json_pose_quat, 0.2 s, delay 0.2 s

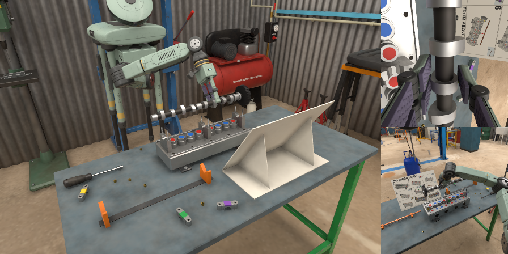R 833 89 249, 60 -1 -80, 80 -1 60, 31. Base. Camera 1648 -494 652, -77 44 -47, 51 86 -3
{"arm": {"position": [0.833, 0.089, 0.249], "rotation": [0.223, 0.676, 0.666, 0.221], "gripper": 0.031}, "base": [0.000, 0.000, 0.000]}

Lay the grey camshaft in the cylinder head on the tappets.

{"arm": {"position": [0.805, 0.136, 0.242], "rotation": [0.226, 0.673, 0.668, 0.223], "gripper": 0.019}}
